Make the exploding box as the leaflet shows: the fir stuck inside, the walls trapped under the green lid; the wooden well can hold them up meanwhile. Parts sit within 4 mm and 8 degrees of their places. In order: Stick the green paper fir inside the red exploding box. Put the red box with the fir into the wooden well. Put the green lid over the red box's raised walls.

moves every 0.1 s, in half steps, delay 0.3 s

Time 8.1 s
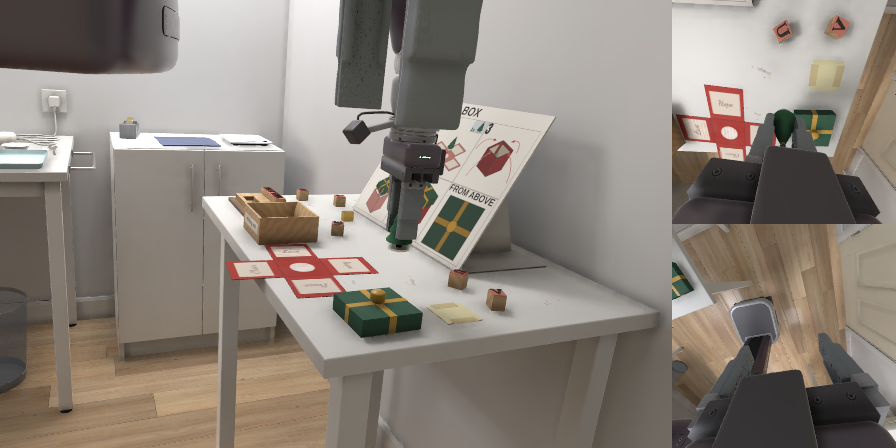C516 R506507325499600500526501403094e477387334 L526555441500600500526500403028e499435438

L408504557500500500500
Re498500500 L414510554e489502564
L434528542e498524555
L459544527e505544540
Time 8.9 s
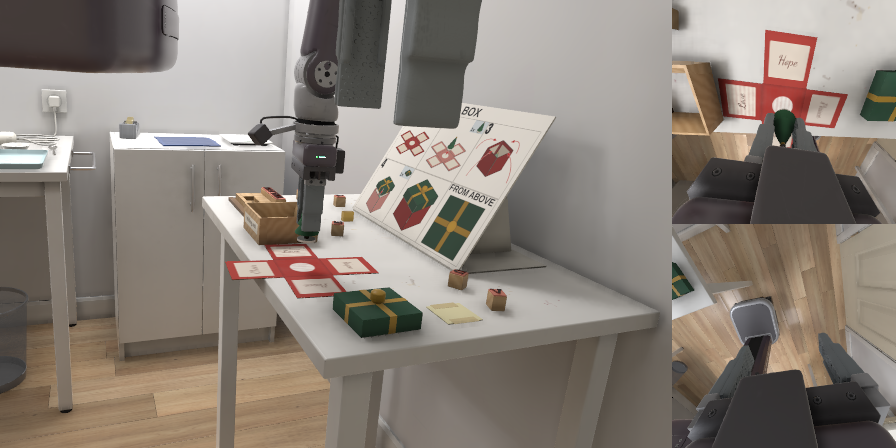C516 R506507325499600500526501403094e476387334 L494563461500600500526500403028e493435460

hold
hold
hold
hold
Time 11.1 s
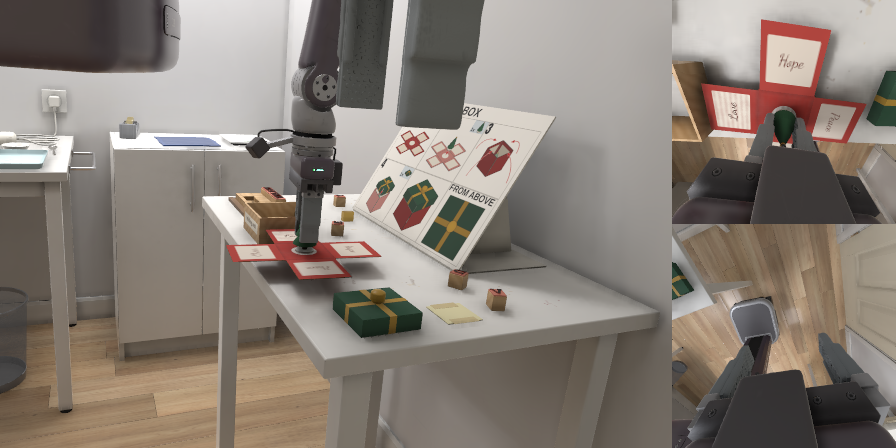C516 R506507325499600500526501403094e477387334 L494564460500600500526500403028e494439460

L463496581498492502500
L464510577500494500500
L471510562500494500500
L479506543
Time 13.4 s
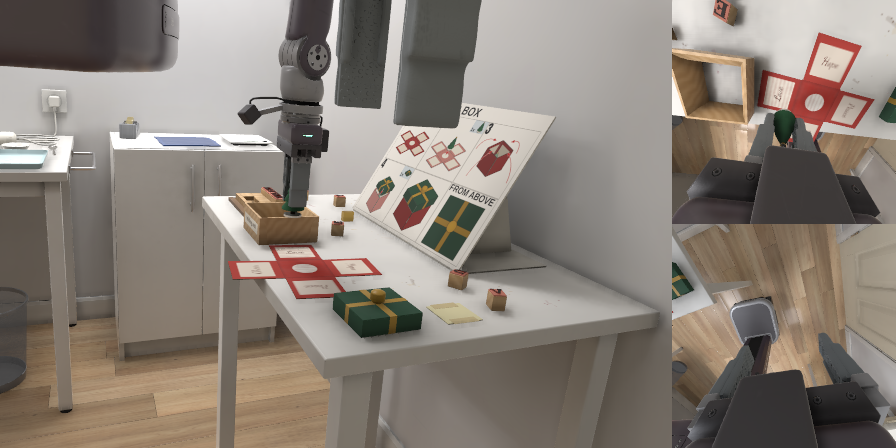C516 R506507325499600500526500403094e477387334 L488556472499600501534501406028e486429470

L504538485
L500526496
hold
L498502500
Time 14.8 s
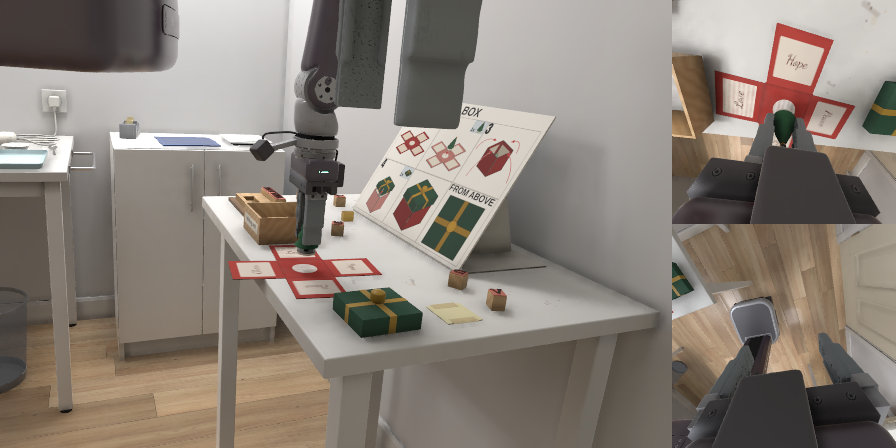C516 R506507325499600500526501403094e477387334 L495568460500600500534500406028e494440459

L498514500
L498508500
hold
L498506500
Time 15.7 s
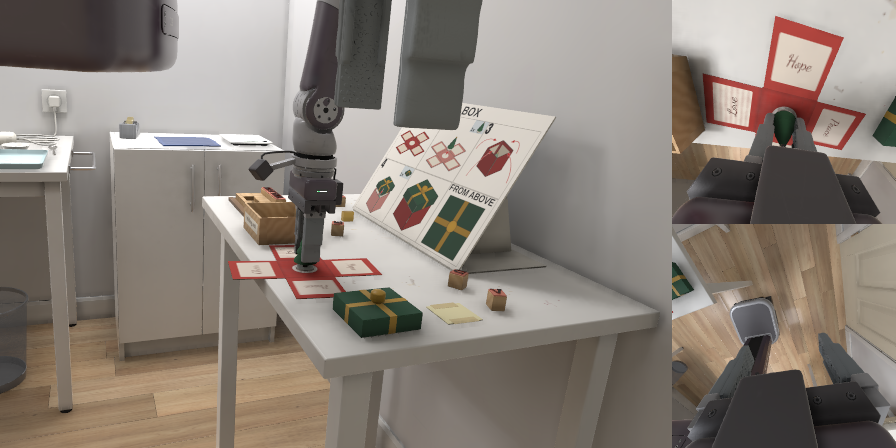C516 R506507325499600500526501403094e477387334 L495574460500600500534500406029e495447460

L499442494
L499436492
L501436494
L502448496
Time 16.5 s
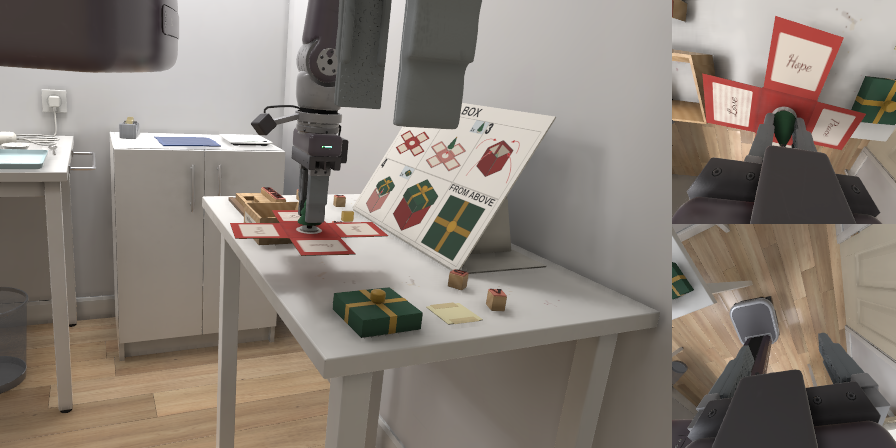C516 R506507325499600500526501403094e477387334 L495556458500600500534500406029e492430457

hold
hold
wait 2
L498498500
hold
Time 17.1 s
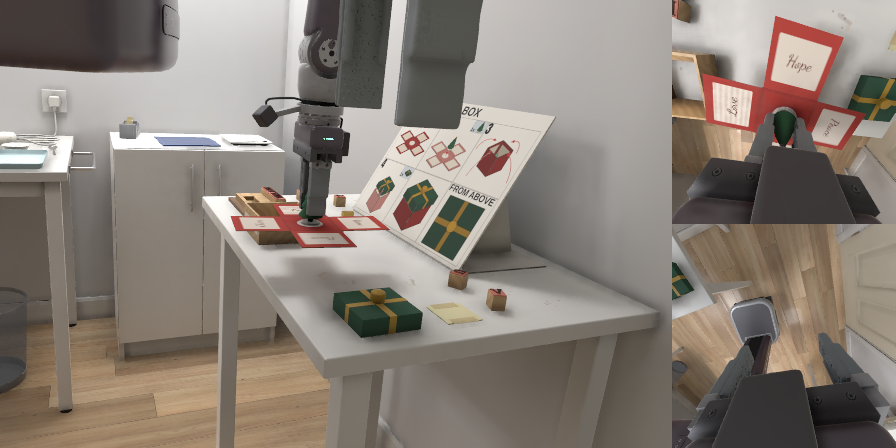C516 R506507325499600500526501403094e477387334 L495554458500600500534500406029e491428456

hold
L494498517500498500500
L486498536500496500500
L480498557500496500500
Re498500500 L474500573500494500500e478500569
L470500586500492500500
L469500594502490500500
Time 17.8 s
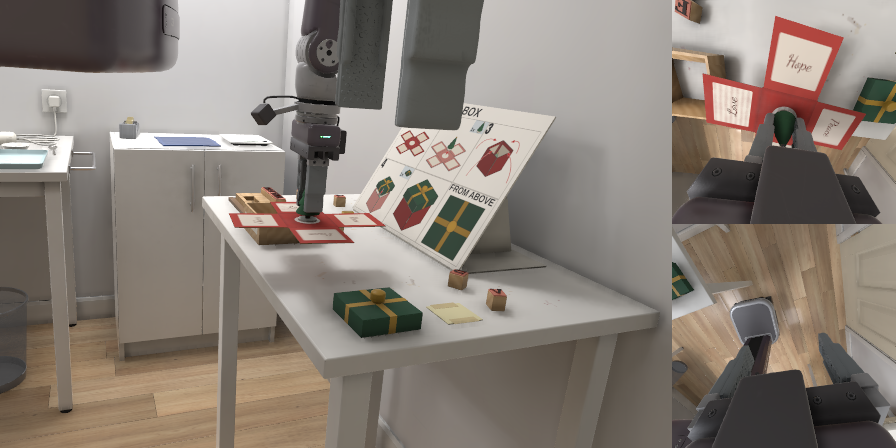C516 R506507325499600501526501403094e477387334 L494554463500600500535500406029e490428460

L469498596502492500500
Re502500500 L470498592502492500500e444506555
L475498579500492500500e451506544
L481496567500494500500
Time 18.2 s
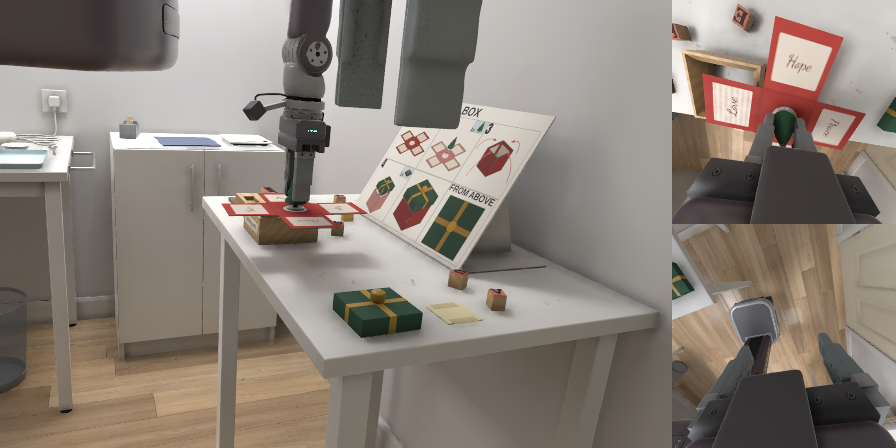C516 R506507325499600500526501403094e476387334 L487555482500600500541500409029e483428475

L484496552
L484502540
L491516529
L494532517
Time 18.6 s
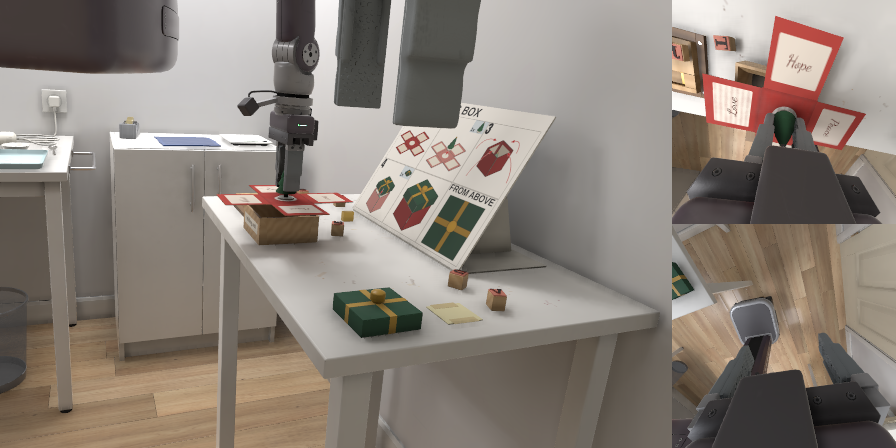C516 R506507325499600500526501403094e477387334 L482554498500600499545500411029e473429486

L497540506
L498542500
L498544498
L498546498
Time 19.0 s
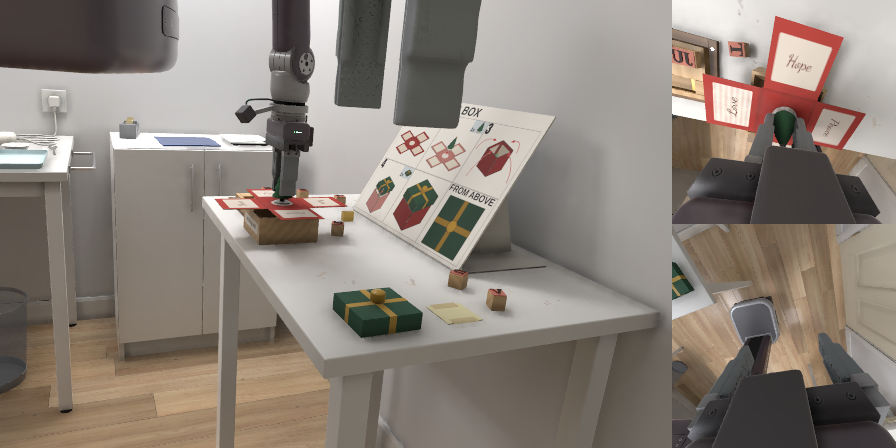C516 R506507325499600500526501403094e477387334 L480559504499600500545500411029e470433490

L498544498
L500538496
L500530496
L500522496
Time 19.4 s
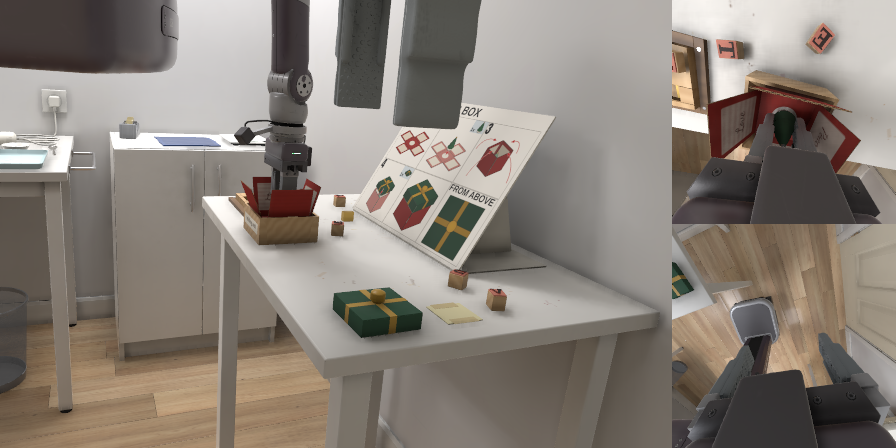C516 R506507325499600500526501403094e477387334 L480569504499600500545500411029e471442492

L500510496
L500506496
hold
hold
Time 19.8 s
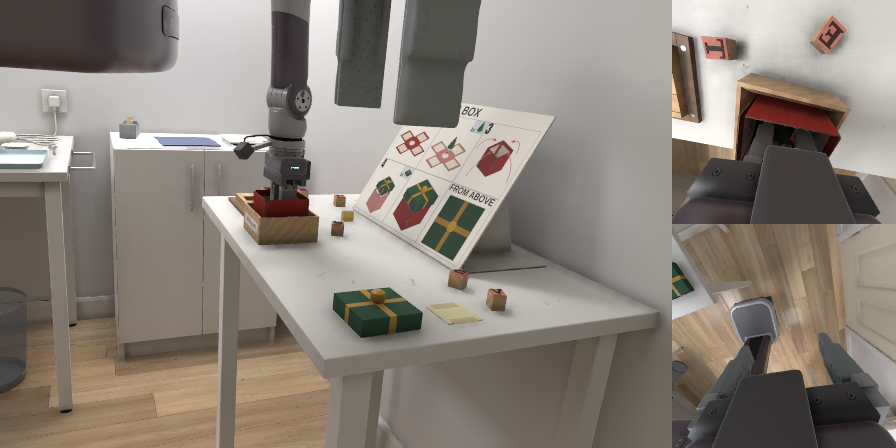C516 R506507325499600500526501403094e477387334 L480574504499600500545500411029e472448493

L500506496500500500510
L500506496500500498509
hold
hold
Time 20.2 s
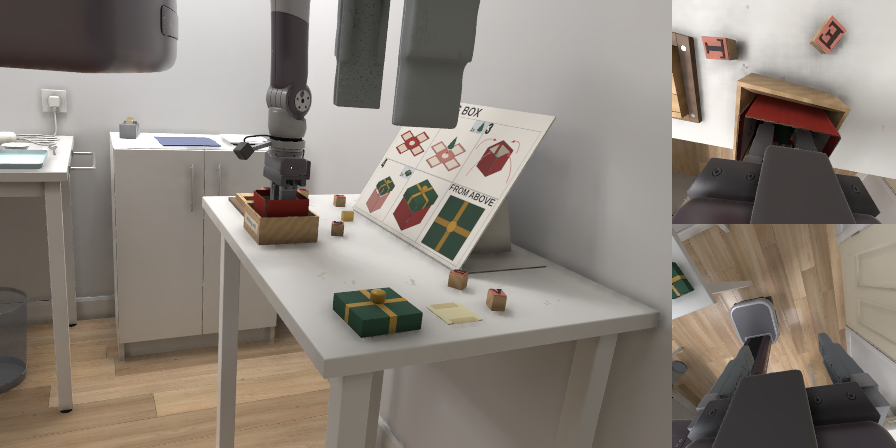C516 R506507325499600500526501403094e477387334 L480574504500600500545500411031e472448493

hold
L500498498500500500500
hold
hold
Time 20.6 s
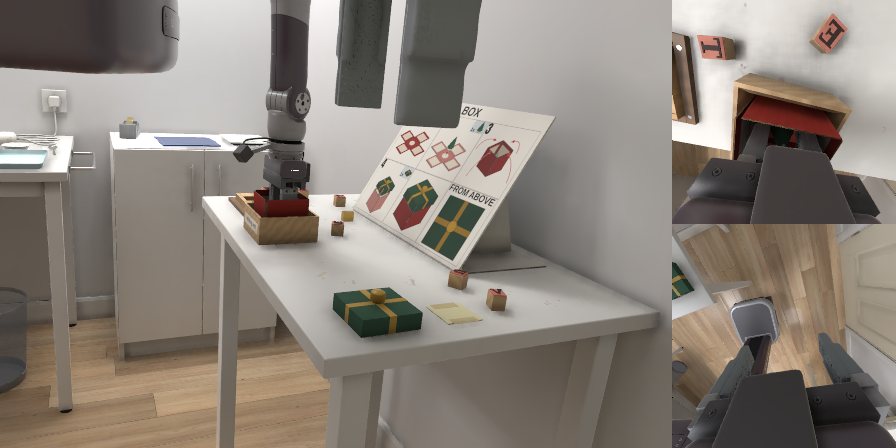C516 R506507325499600500526501403094e477387334 L480575504500600500545500411038e472449493

hold
L498476498
L498452498
L498424498
L501408494
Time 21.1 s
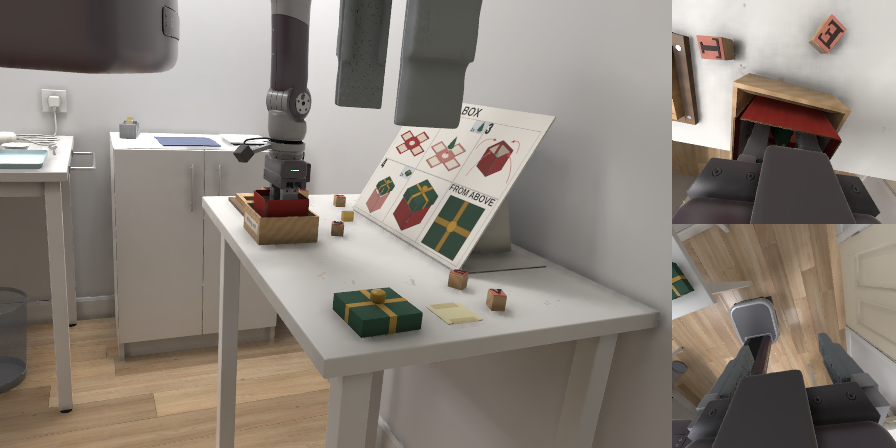C516 R506507325499600500526501403094e477387334 L480575504500600500545500411038e472449493

L513414472
L524432445
L533460422
L540486407
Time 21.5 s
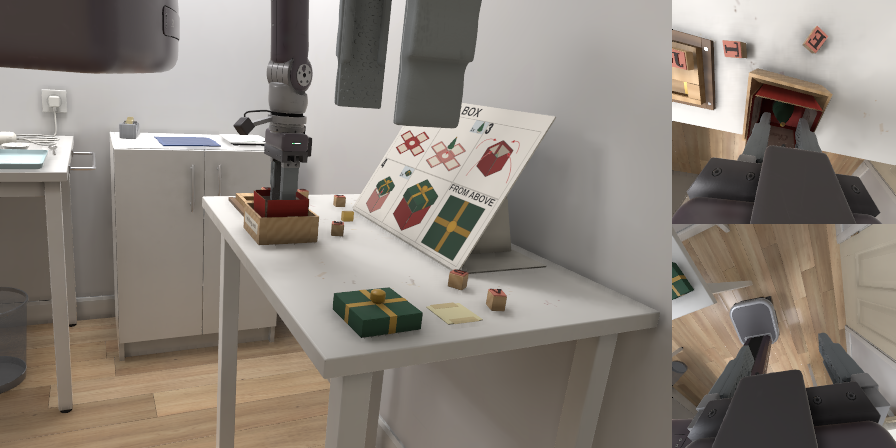C516 R506507325499600500526501403094e477387334 L480560503500600501545500411038e470435491

L543500400
L545500400
L543500400
L543500400
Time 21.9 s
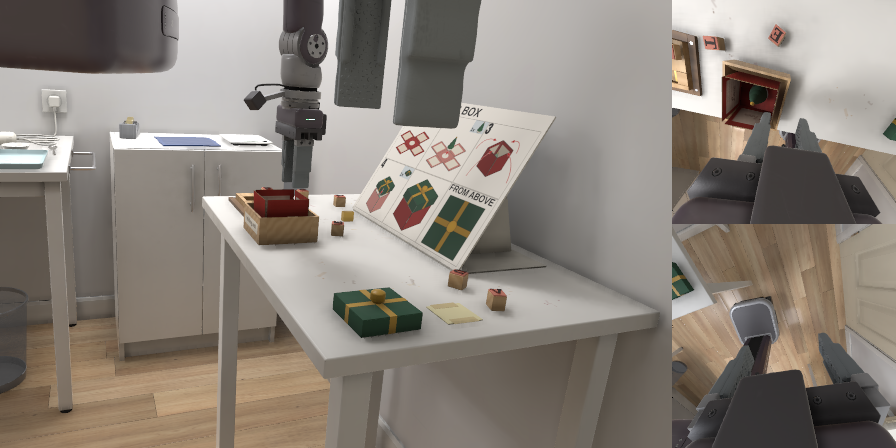C516 R506507325499600500526500403094e477387334 L487551488500600501545500411038e477426479

L545500400
L547498402500500500497e530504412
L547498404500500500497e520504411
Re502498500 L547498402e514506412
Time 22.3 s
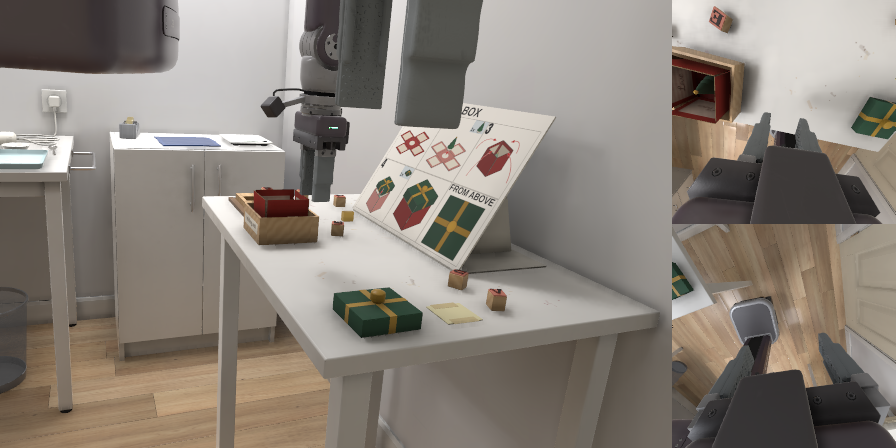C516 R506507325499600500526500403094e477387334 L497552467500600500545500411038e487425462

L545500402500500500500e514510414
L545500400e513508418
L545502400e511514422
L543504404e508516429
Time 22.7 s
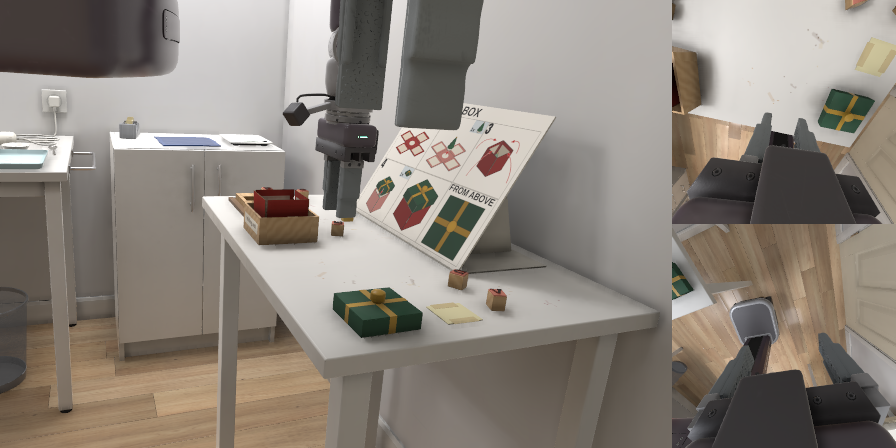C516 R506507325499600500526501403094e476387335 L507552446500600500545500411035e493426444

Re502500500 L533518422e508530445
L522532445
L511536471
L505530489
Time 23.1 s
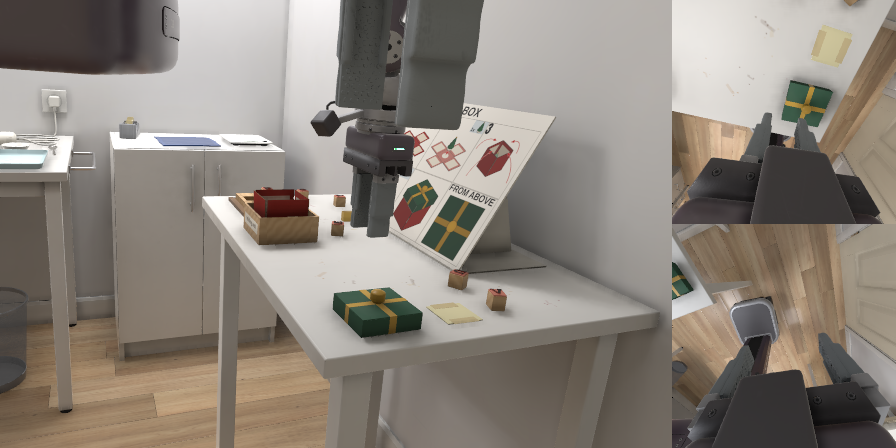C516 R506507325499600500526501403094e477387334 L517552426500600501545501411035e495429427

L500516498
hold
hold
hold
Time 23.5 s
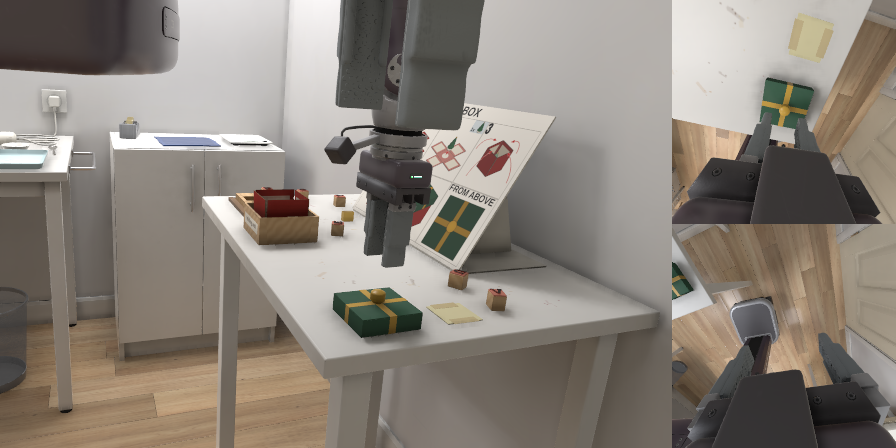C516 R506507325499600500526501403094e477387334 L521559418500600500545500411035e497436422

hold
hold
L498500502
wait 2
L498498502
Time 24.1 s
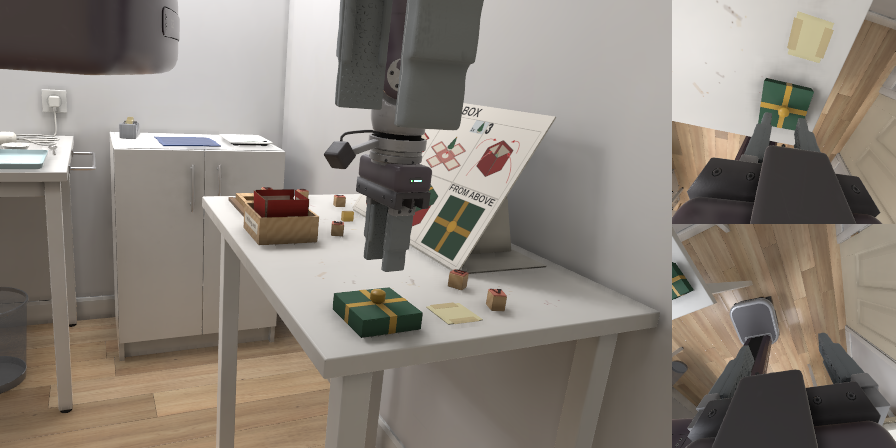C516 R506507325499600500526501403094e477387334 L521560418500600500545500411035e497437422

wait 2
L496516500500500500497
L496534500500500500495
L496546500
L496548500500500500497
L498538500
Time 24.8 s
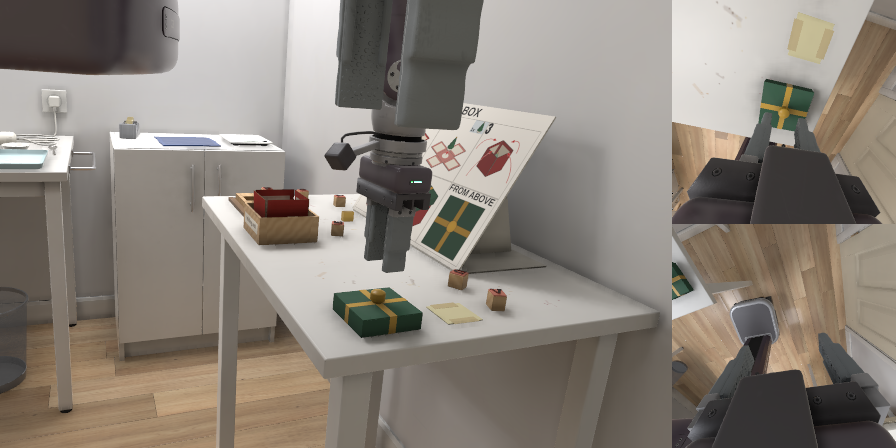C516 R506507325499600500526501403094e477387334 L521561418500600500545500411034e498438422

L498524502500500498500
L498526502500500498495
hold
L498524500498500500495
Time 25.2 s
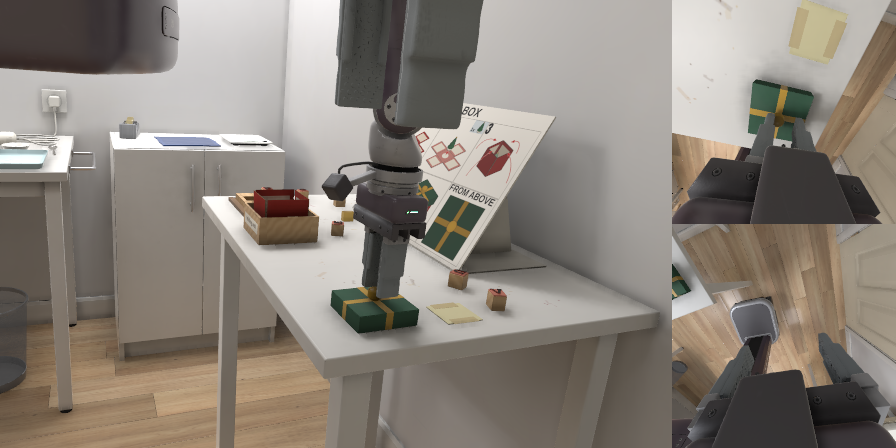C516 R506507325499600500526501403094e477387334 L520569418499600500545501411027e499446421

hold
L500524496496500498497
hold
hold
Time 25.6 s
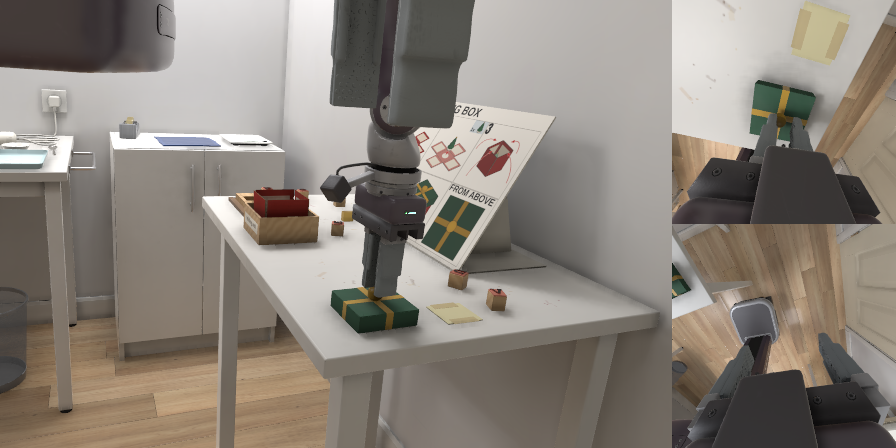C516 R506507325499600500526501403094e477387334 L520569418500600502545502411020e499446421

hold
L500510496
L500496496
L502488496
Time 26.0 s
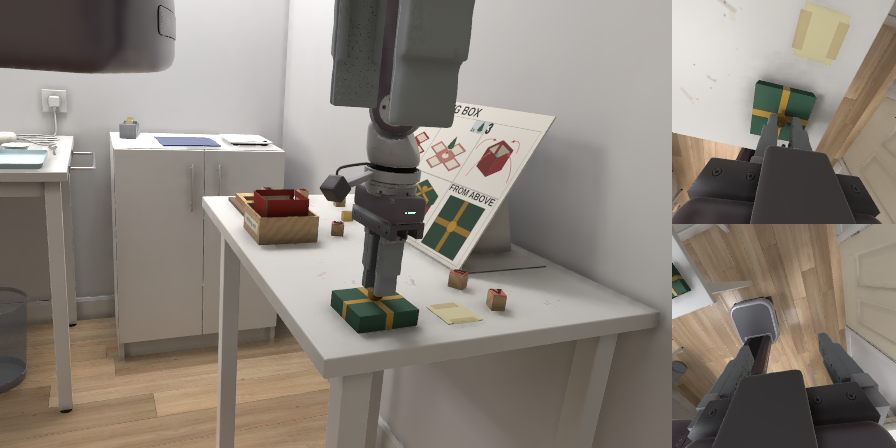C516 R506507325499600500526501403094e477387334 L520569418500600502545502411020e499446421

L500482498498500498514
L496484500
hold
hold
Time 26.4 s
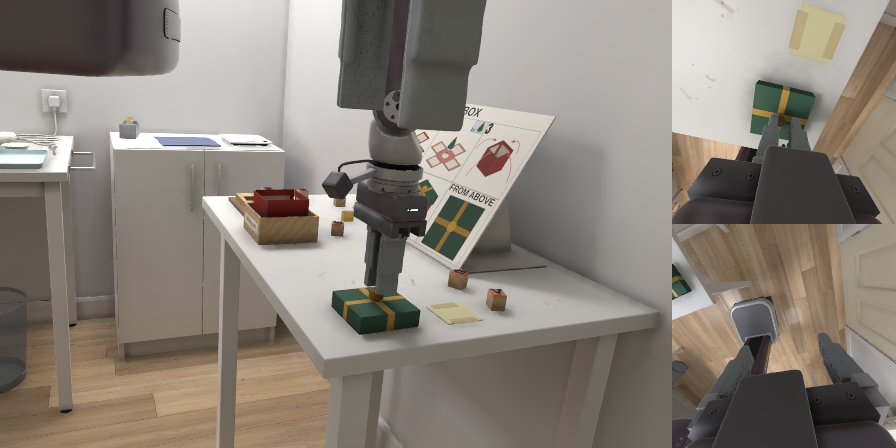C516 R507507325499600500526501403094e477387334 L521568418500600501545501411017e499444421

hold
hold
L497500508500500500503
L495504513
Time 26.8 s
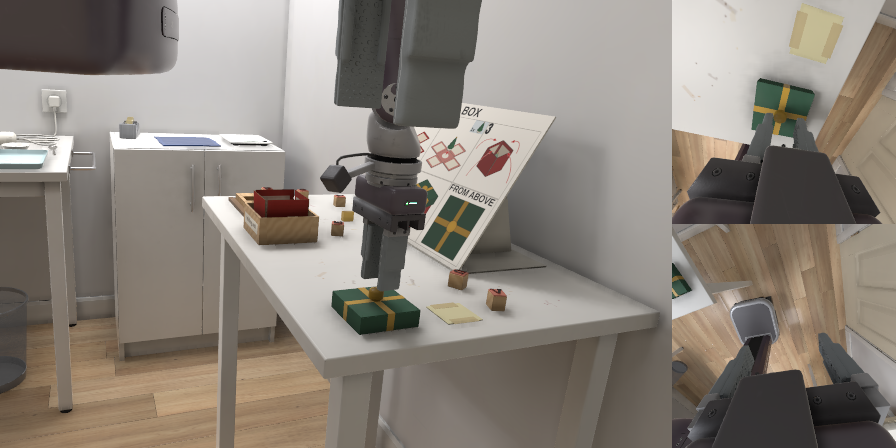C516 R506507325499600500526501403094e477387334 L520566418500600500545500411031e499443421

L497514510
L496524504
L498524502
L498520500
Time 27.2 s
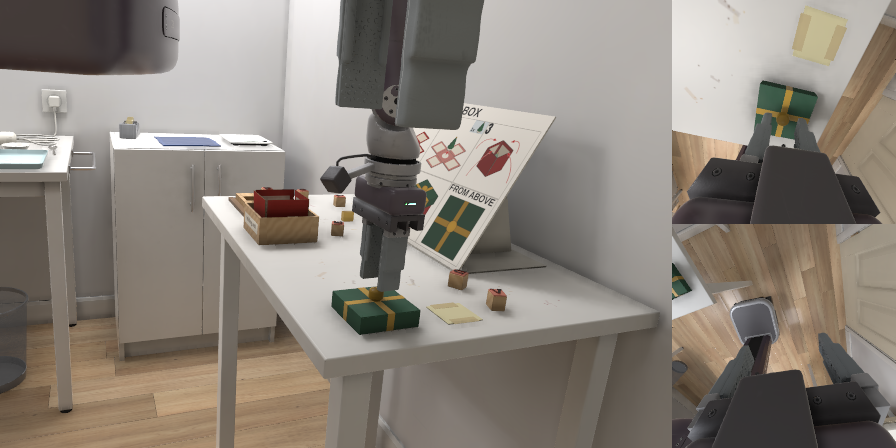C516 R506507325499600500526501403094e477387334 L520567419500600500545500411034e499443422

L498510500
hold
hold
L498500502500500500495
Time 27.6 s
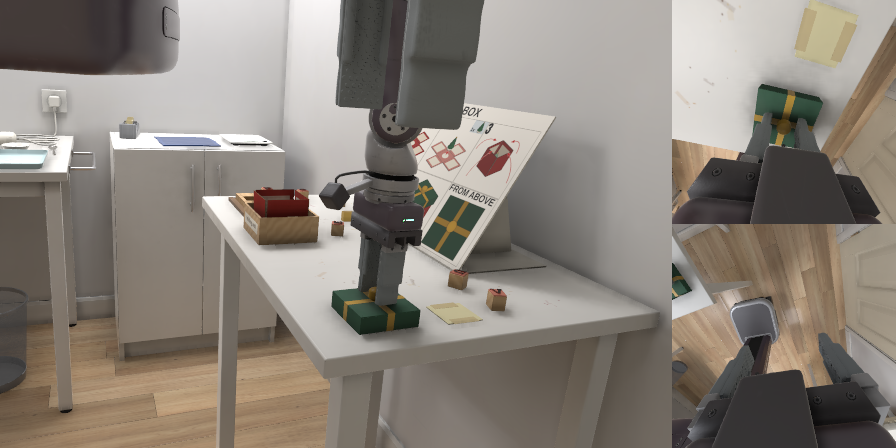C516 R506507325499600500526501403094e477387334 L520572420500600501545501411034e500448422

hold
hold
L498498500
L498498500498500500495
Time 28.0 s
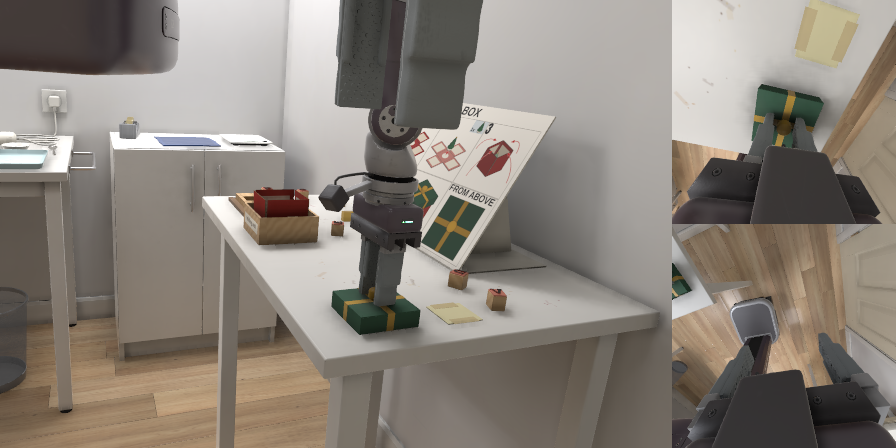C516 R506507325499600500526501403094e477387334 L520572420500600501545501411029e500448422

hold
L498498502500500500495
hold
L498498500500500500497
